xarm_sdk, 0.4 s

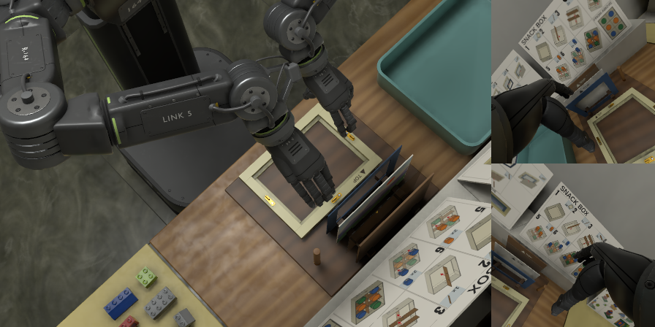R 580 -73 385, 0 0 -100, 100 0 0, 81, tips 13 -10 103, 18 89 104, 3 90 105, -11 90 102, -24 88 86. L 496 56 268, 0 0 -100, -100 -1 0, 81, tips 13 10 103, 20 -89 104, 5 -90 105, -9 -34 62, -18 -32 63. Base. Camera 860 -317 1457, -31 16 -94, 68 73 -10
right.set_servo_cartesian([579.9, -72.9, 384.8, -179.9, 0.0, 89.9])
right.set_gripper_position(850)
right.move_thumb(12.5, -10.4, 103.3)
right.move_index(17.7, 89.0, 104.3)
right.move_middle(3.3, 89.6, 105.3)
right.move_ring(-10.5, 89.9, 102.2)
right.move_little(-23.7, 87.8, 85.8)
left.set_servo_cartesian([495.6, 56.4, 268.0, -179.9, -0.2, -89.7])
left.set_gripper_position(850)
left.move_thumb(12.7, 10.5, 103.3)
left.move_index(19.6, -88.9, 104.3)
left.move_middle(5.3, -89.5, 105.3)
left.move_ring(-8.8, -33.5, 62.1)
left.move_little(-18.3, -31.5, 62.6)
base.move(0.0, 0.0, 0.0)

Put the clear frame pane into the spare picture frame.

right.set_servo_cartesian([577.5, -77.0, 380.6, -179.8, 0.0, 91.4])
left.set_servo_cartesian([504.5, 55.6, 265.9, -179.9, -0.2, -89.7])
left.set_gripper_position(811)
left.move_thumb(12.7, 3.6, 104.2)
left.move_index(19.7, -79.0, 105.3)
left.move_middle(5.4, -82.5, 105.3)
left.move_ring(-8.6, -33.9, 56.1)
left.move_little(-17.5, -33.1, 50.8)
base.move(0.1, 0.0, 0.0)
